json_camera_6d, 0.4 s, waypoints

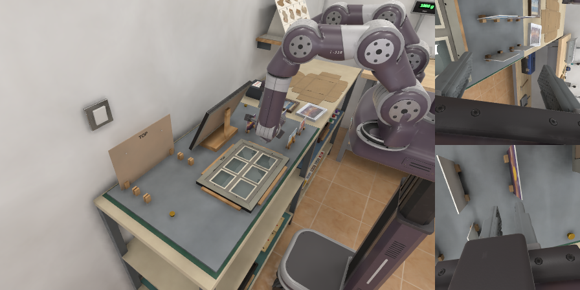R 227 -190 1253, -28 81 52, -80 -49 34, 22. L 229 -66 1014, 32 -5 95, 55 -80 -23, 92. Base. Camera 758, 0 -79 -62
{"right": {"position": [0.227, -0.190, 1.253], "rotation": [-0.528, 0.319, -0.787, -0.802, -0.493, 0.338], "gripper": 0.022}, "left": {"position": [0.229, -0.066, 1.014], "rotation": [-0.770, -0.593, 0.234, 0.550, -0.804, -0.227], "gripper": 0.092}, "base": [0.000, 0.000, 0.000]}

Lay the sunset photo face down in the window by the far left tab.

{"right": {"position": [0.196, -0.175, 1.281], "rotation": [-0.537, 0.186, -0.823, -0.813, -0.377, 0.444], "gripper": 0.022}, "left": {"position": [0.229, -0.066, 1.015], "rotation": [-0.770, -0.593, 0.234, 0.550, -0.804, -0.227], "gripper": 0.092}, "base": [0.000, 0.000, 0.000]}
